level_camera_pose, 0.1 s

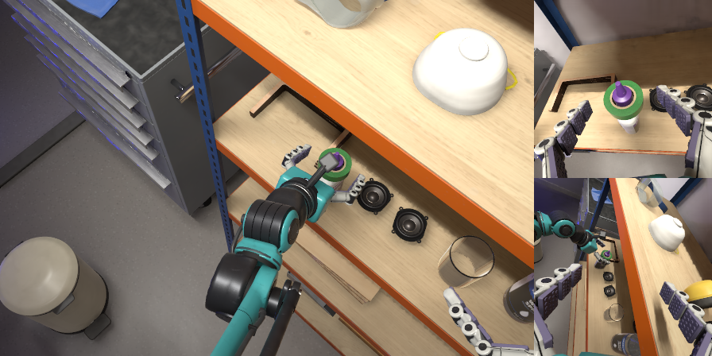R 252 540 162, -26 52 82, 82 -32 47, 116. L 121 843 433, 45 59 68, 84 0 -55, 101. Camera 1936, 0 90 44, 100 0 0
R563635290474552582582468547116 L530711358545559568584500445101

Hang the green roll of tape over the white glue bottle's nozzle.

R563635290474551582582468547116 L524707348545559568584500445101
